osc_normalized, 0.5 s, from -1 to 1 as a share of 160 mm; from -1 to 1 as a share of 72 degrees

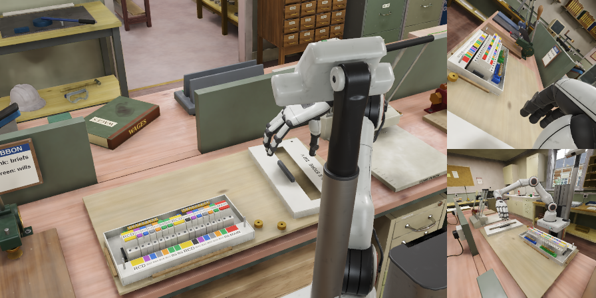R 592 -201 152, 10 18 -98, 25 95 20, 127, tips 21 -8 177, 30 141 178, 6 140 178, -18 141 173, -39 140 149. Base. Camera -524 566 1009, 77 -36 -53, -44 -90 -3

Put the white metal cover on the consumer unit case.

[0.050, -0.280, -0.276, 0.003, -0.004, 0.086, -1.00, 0.001, -0.141, -0.081, -0.002, 0.148, -0.090, 0.001, 0.147, -0.085, -0.001, 0.149, -0.083, -0.005, 0.124, -0.089, 0.000, 0.000, 0.000]
